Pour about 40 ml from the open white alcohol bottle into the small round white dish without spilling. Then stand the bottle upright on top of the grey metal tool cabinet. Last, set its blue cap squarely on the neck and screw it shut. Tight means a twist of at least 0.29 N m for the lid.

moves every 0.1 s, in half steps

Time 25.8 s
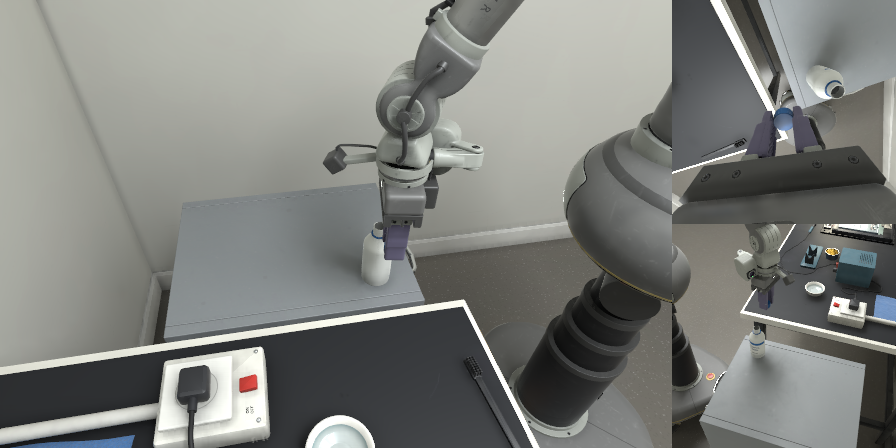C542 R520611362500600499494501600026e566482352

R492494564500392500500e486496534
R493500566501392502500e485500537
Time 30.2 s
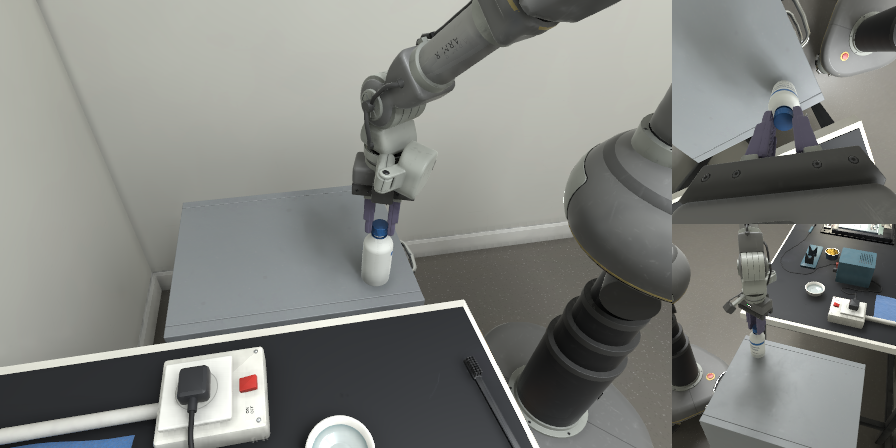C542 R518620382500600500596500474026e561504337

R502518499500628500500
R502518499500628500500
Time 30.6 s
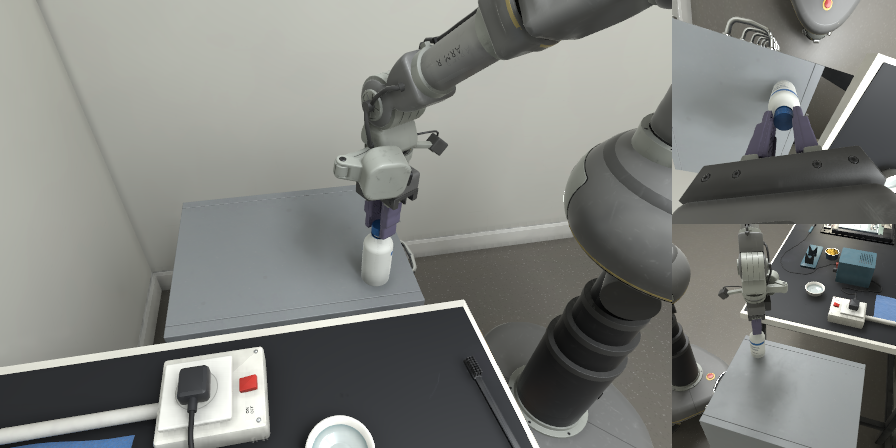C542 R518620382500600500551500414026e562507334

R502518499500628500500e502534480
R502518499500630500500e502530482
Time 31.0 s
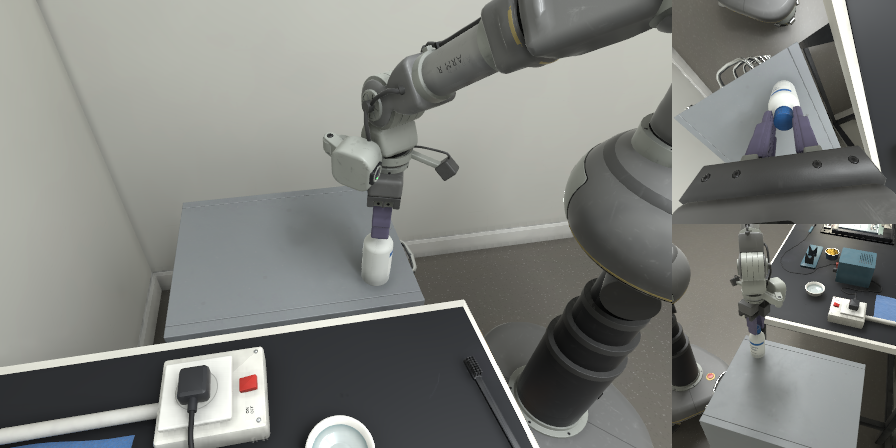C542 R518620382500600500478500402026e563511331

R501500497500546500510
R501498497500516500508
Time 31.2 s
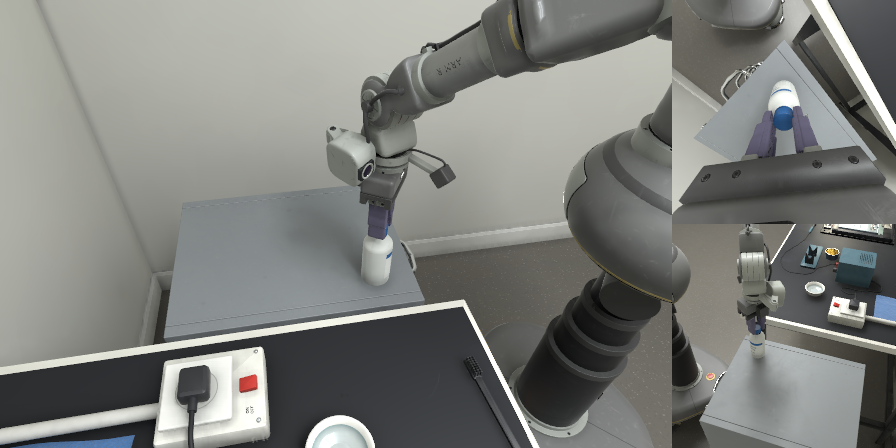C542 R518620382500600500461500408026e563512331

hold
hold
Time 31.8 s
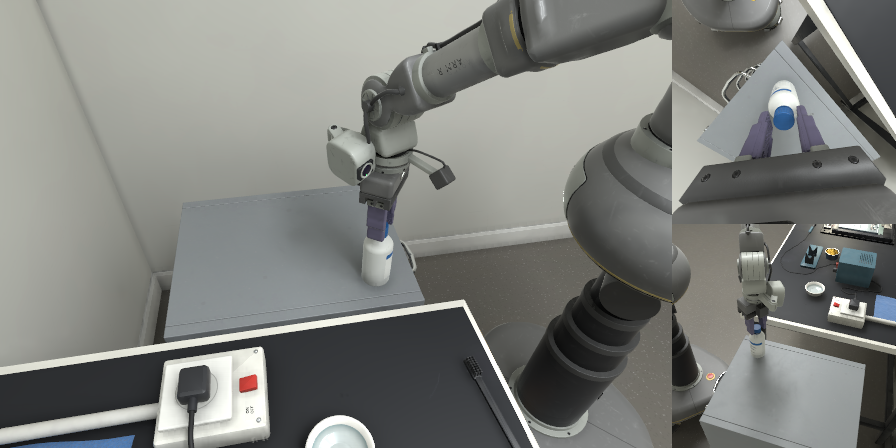C542 R518620382500600500459500409034e563511330

R500480500500470500500
R500478500500458500500
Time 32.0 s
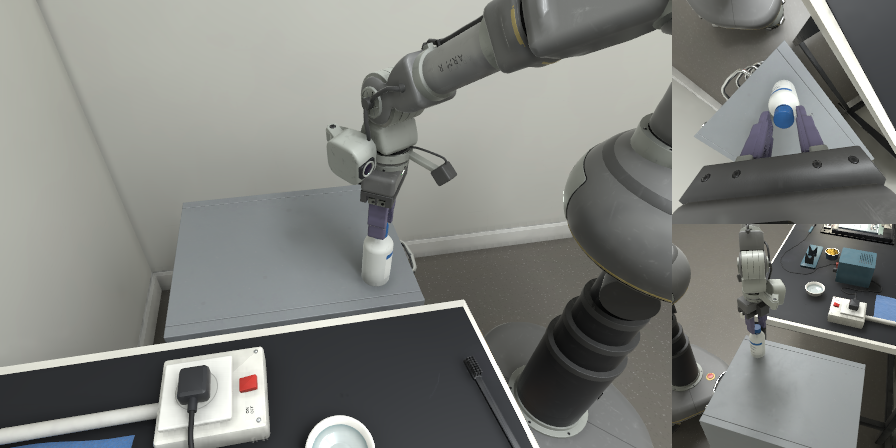C542 R518619382500600500466500406034e564510331

R500482500500458500500
R500490500500470500500
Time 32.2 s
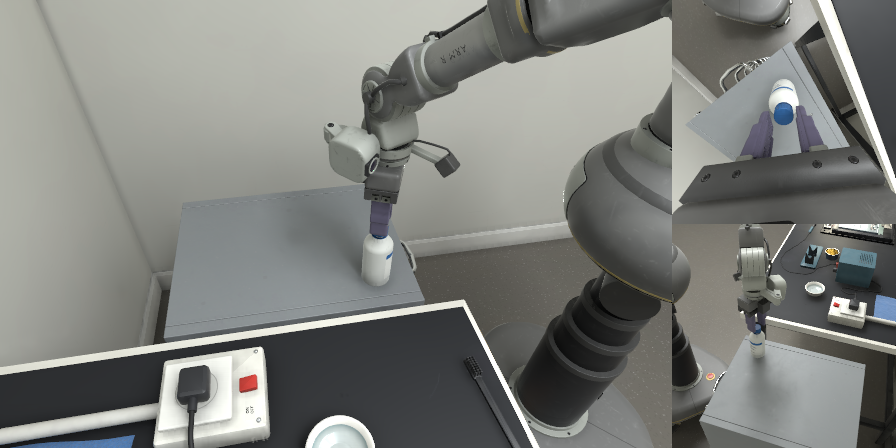C542 R518617381500600500479500402034e564508331

hold
R500498500
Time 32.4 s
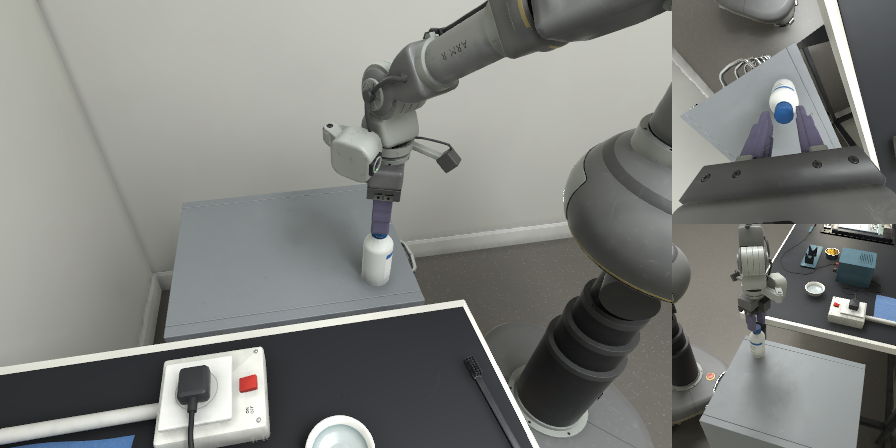C542 R518617382500600500485500401034e564508331

R500498500500498500480
hold
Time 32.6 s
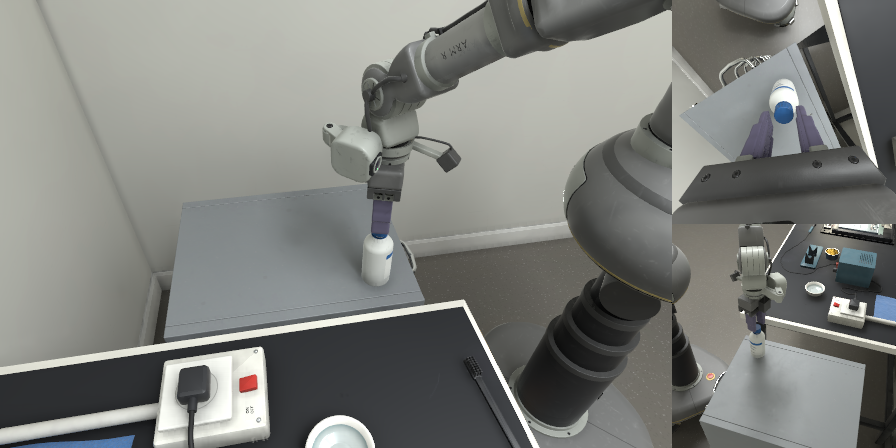C542 R518616382500600500486500401034e564507331

R500500500500500500500
hold
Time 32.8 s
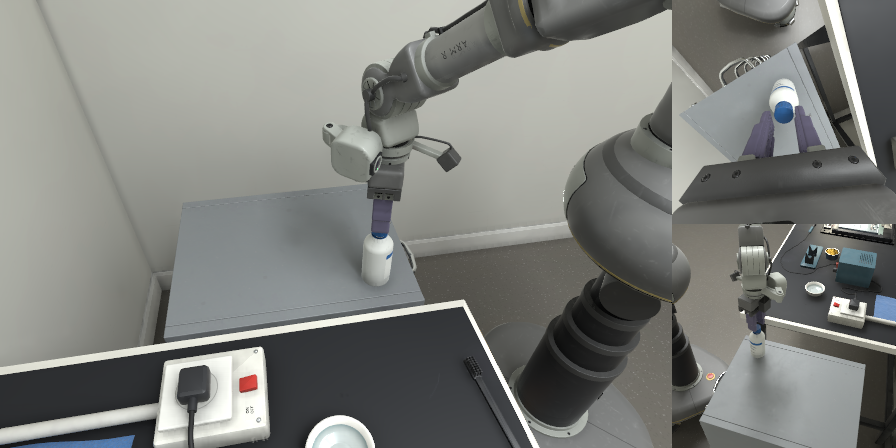C542 R518616382500600500486500401020e564507331

hold
hold
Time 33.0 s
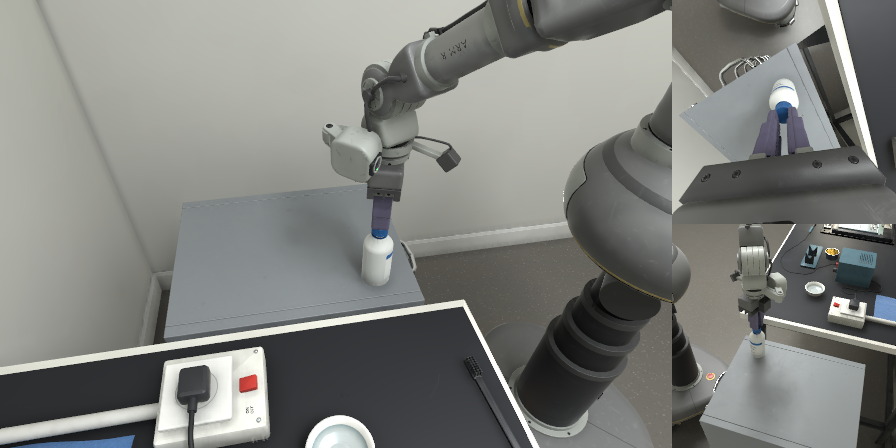C542 R518616382500600500486500401014e564507331

hold
R500506500
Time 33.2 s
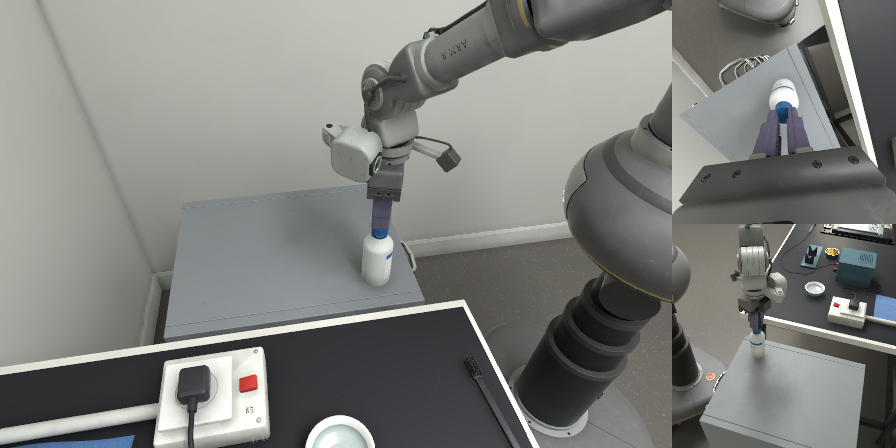C542 R518616382500600500486500401014e564508331

R500512500500502500500
R500518500500516500500
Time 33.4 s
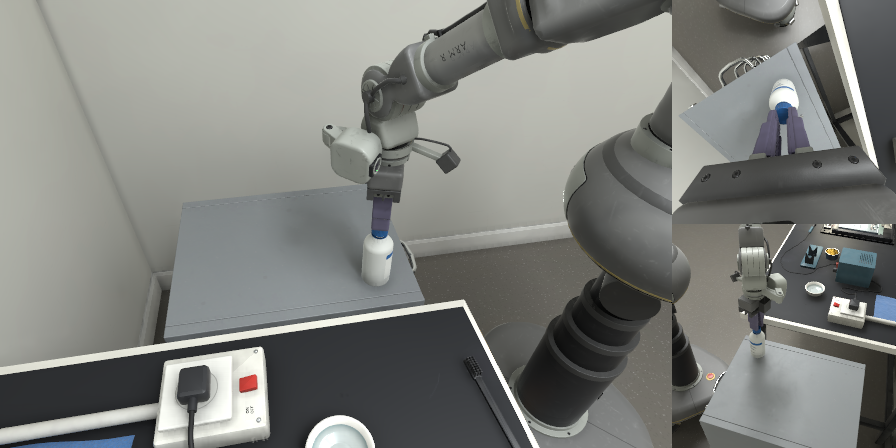C542 R518617382500600500486500401014e564508331

R500518500500532500500
R502524499500544500500
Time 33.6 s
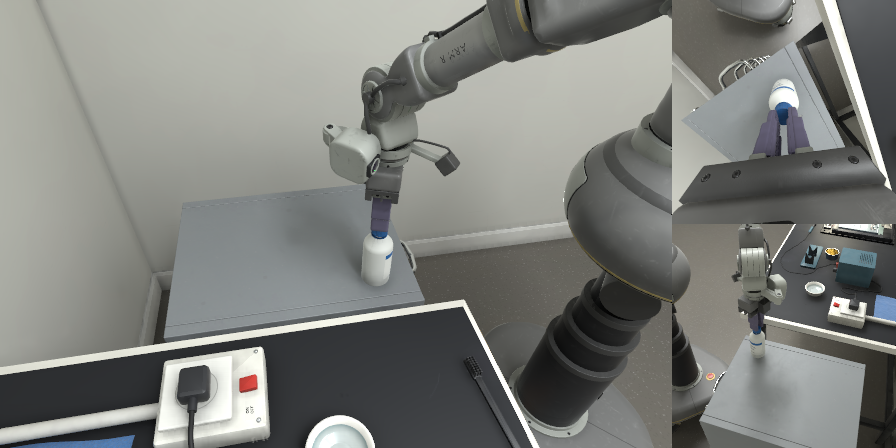C542 R518617382500600500478500402014e564509331

R502530499499548498500e494530494
R502544499499550498500e491540492
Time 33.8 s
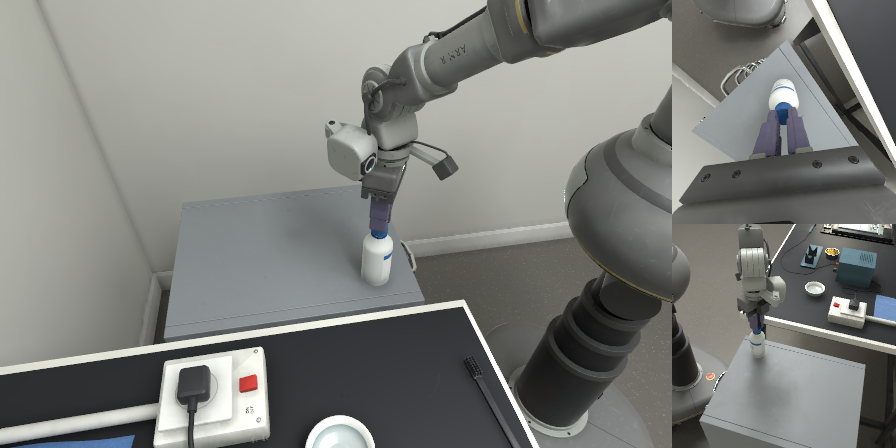C542 R518618382499600500464500407014e564509331

R502558499499550498500
R502560499500550500500
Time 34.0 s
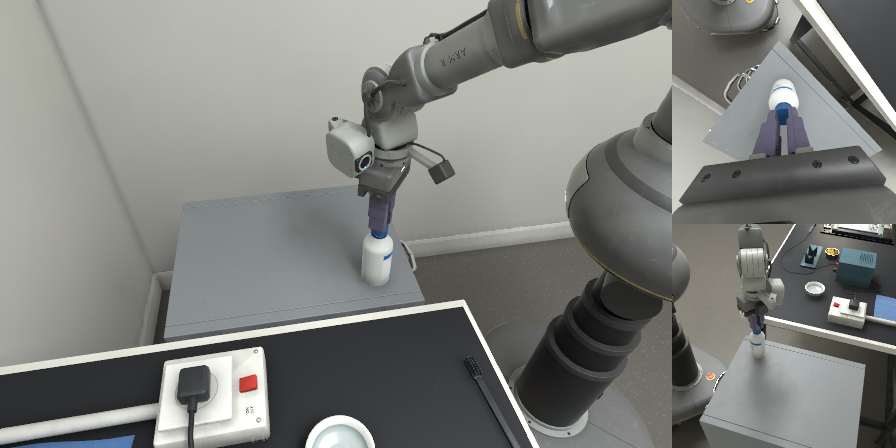C542 R518618382499600500451499413014e563511330

R494504500500498500500
R494504500499486498500
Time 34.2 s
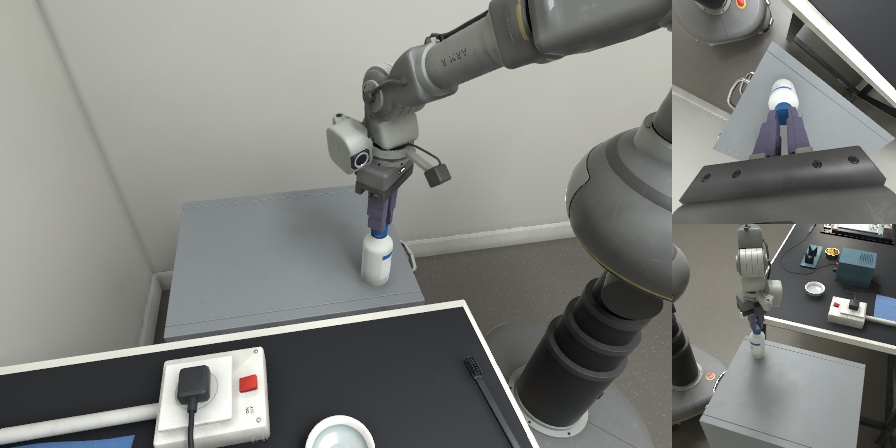C542 R518618382499600500445499417014e564510330

R496504499
R502504499500498500500
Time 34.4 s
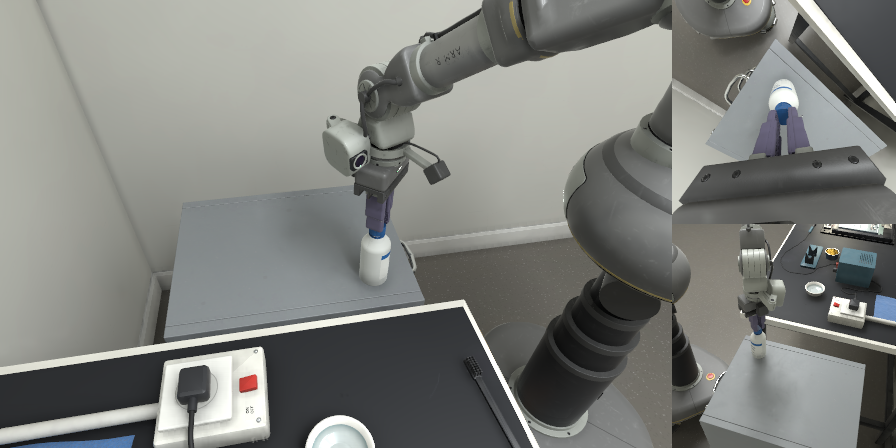C542 R517617382500600499451499413014e563510331

hold
R500502500500500500540
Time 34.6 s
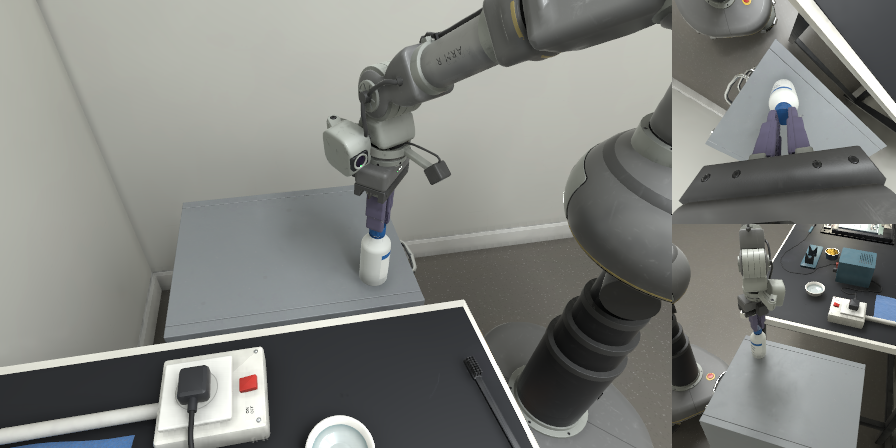C542 R517617382500600500451499413014e564510331

R502482499500500500540
R503458501500500500540
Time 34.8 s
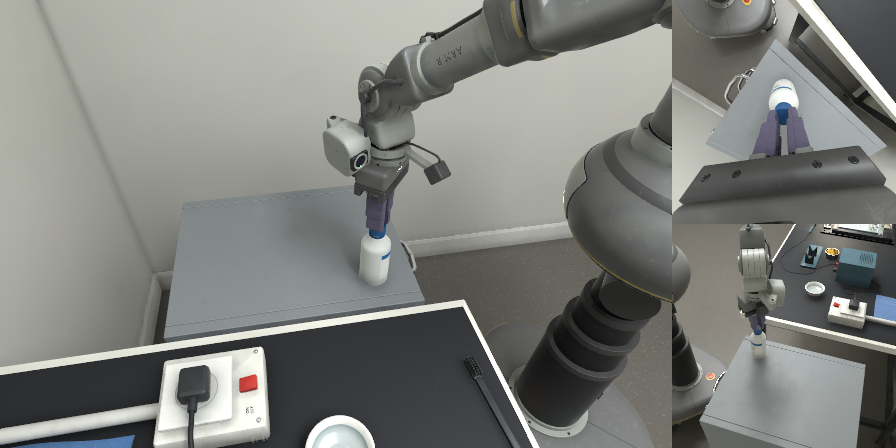C542 R517617382500600499451499413014e564510331

R511422501500500500540e528452490
R523402500500500500540
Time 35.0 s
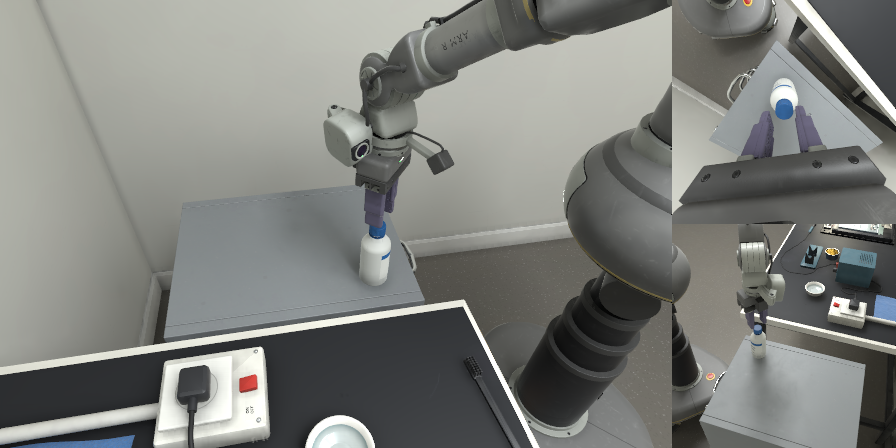C542 R518611382500600500451499413044e566506330

R535394499500500500540
R542402500500500500540
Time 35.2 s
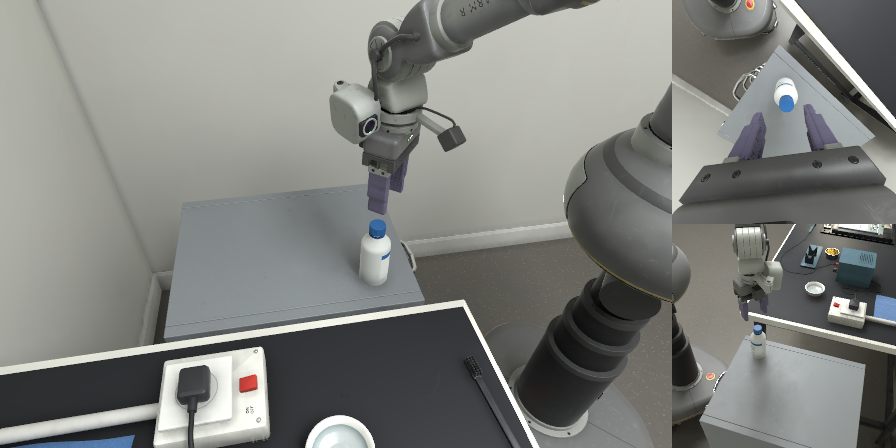C542 R520602382499600500451499413054e570499329

R538422500
R530446500
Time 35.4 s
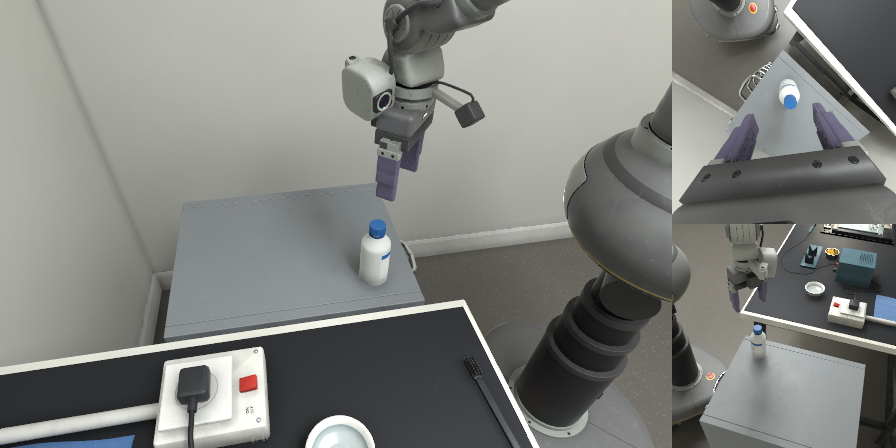C542 R524594382499600499451499413088e574493329

R517470501
hold
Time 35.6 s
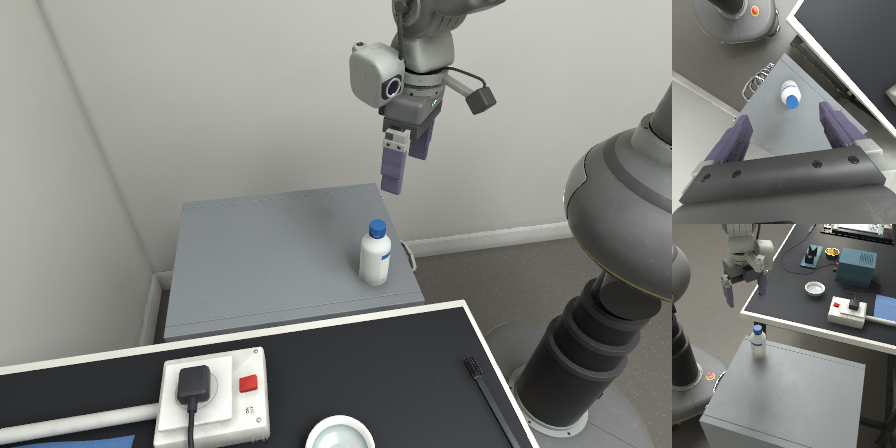C542 R526591382499600499451499413094e577491328

hold
hold
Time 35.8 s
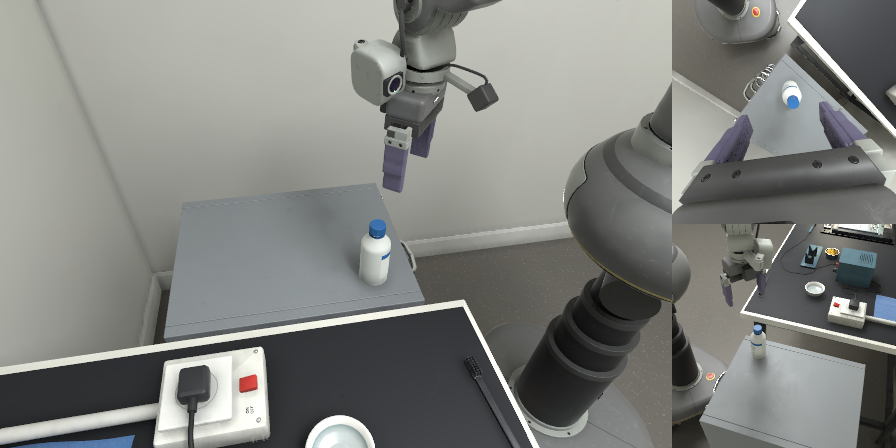C542 R526590382499600500451499413094e577490328

hold
hold
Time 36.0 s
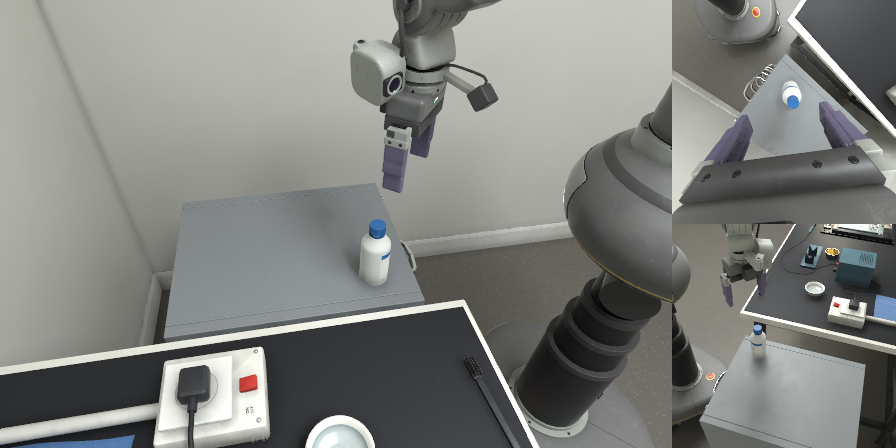C542 R526591382499600500451499413094e577490328

hold
hold
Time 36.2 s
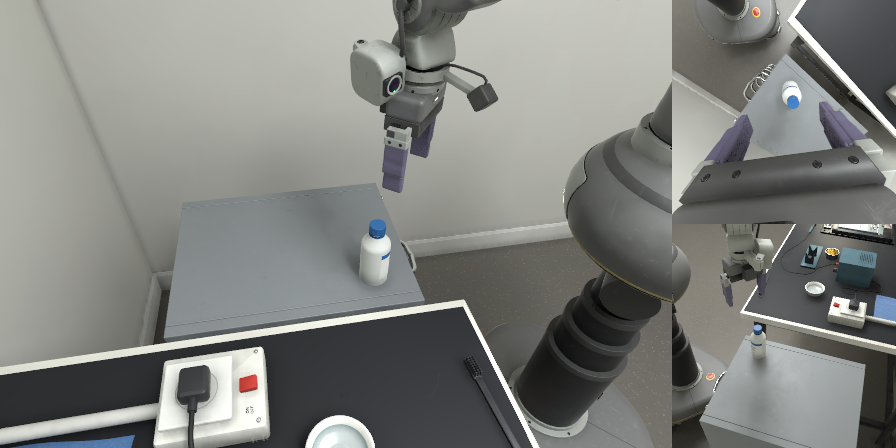C542 R526591382499600500451499413094e577491328

hold
hold
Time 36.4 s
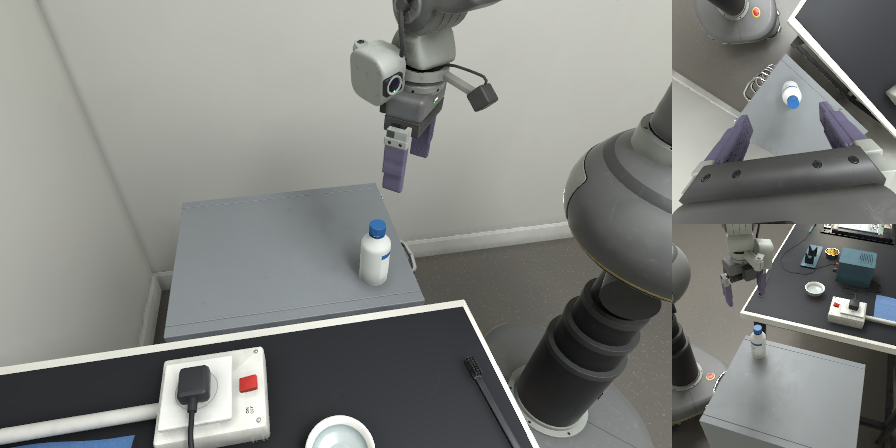C542 R526591382500600500451499413094e577491328

hold
hold
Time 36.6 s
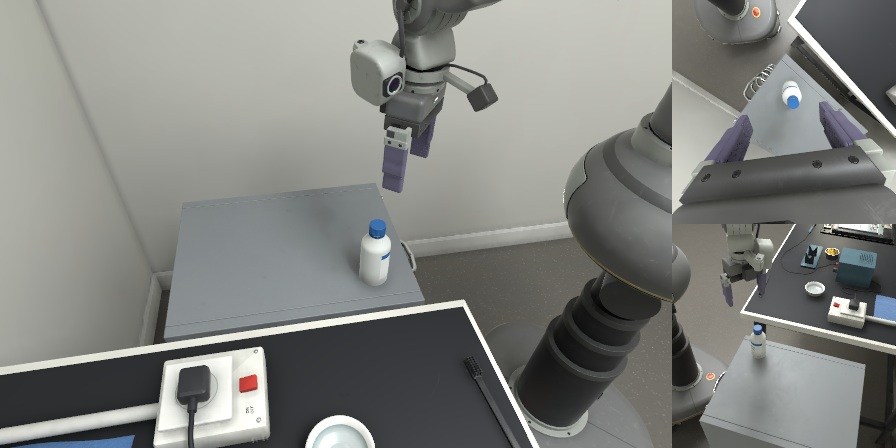C542 R526591382500600500451499413094e577491328

hold
hold
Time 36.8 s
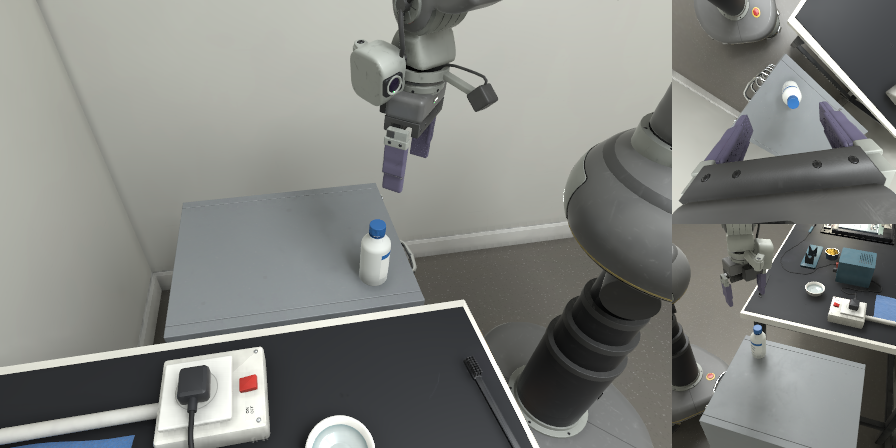C542 R526591382500600500451499413094e577491328

hold
hold
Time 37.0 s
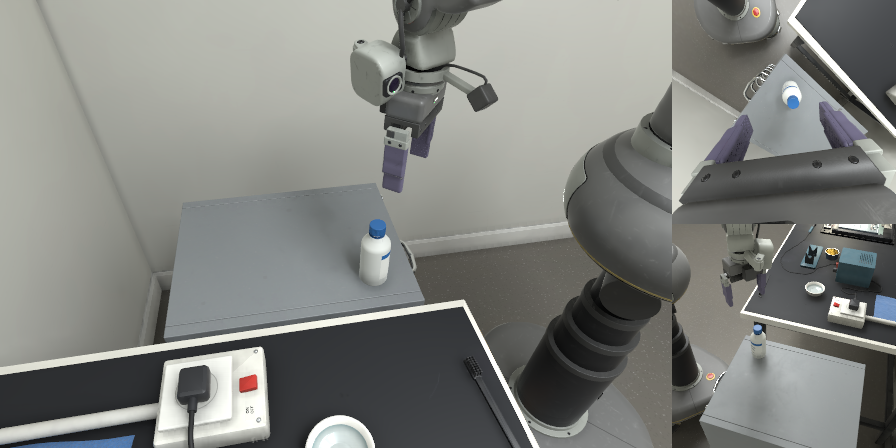C542 R526591382500600500451499413094e577491328

done
